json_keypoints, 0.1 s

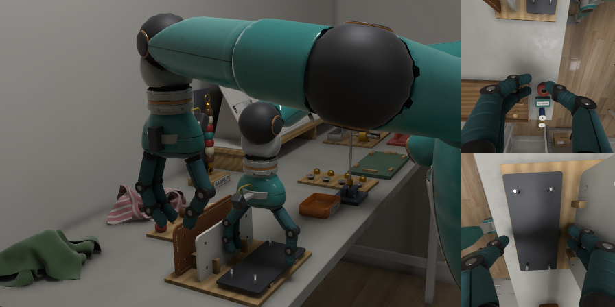R 403 198 47, 1 0 -100, 100 -2 1, 95, tips 0 -57 145, 12 56 146, -12 56 146. L 408 437 200, 0 0 -100, -100 3 0, 20, tips 0 19 145, 12 -18 146, -12 -18 146. Base. Camera -17 1016 484, 49 -83 -27, -87 -50 -3
{"right": {"points": [401.8, 198.4, 167.2, 345.8, 199.0, 46.5, 460.8, 196.8, 48.0], "thumb": [0.0, -56.5, 145.5], "index": [11.5, 55.6, 146.4], "middle": [-11.5, 55.6, 146.4]}, "left": {"points": [408.5, 436.9, 319.9, 387.8, 437.9, 199.9, 428.1, 436.9, 199.8], "thumb": [0.0, 19.2, 145.3], "index": [11.5, -18.3, 146.1], "middle": [-11.5, -18.3, 146.1]}, "base": [0.0, 0.0, 0.000]}

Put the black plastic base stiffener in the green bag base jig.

{"right": {"points": [402.0, 197.8, 153.8, 345.7, 198.7, 33.2, 460.9, 196.4, 34.4], "thumb": [0.0, -56.7, 144.8], "index": [11.5, 55.7, 146.3], "middle": [-11.5, 55.7, 146.3]}, "left": {"points": [408.3, 437.2, 319.8, 387.9, 438.2, 199.9, 427.8, 437.1, 199.7], "thumb": [0.0, 18.5, 144.6], "index": [11.5, -18.4, 146.1], "middle": [-11.5, -18.4, 146.1]}}
